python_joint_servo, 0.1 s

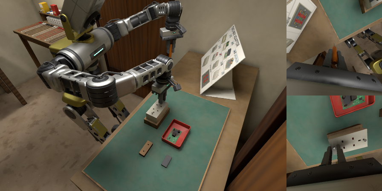R joints 100 14 -101 88 -80 82 87, 442 -6 99, 0 0 -100, -24 -97 0, 16. L joints 108 55 -84 108 106 -106 4, 399 240 236, 0 1 -100, -79 -62 -1, 15. Torso joints 366. Base. Camera 618 -555 668, -33 65 -68, 91 41 -5
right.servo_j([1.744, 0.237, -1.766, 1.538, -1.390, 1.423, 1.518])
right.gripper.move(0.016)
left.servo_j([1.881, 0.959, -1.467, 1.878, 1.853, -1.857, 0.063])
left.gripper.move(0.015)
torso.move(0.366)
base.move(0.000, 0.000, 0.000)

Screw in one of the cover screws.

right.servo_j([1.729, 0.242, -1.747, 1.542, -1.410, 1.437, 1.022])
left.gripper.move(0.000)
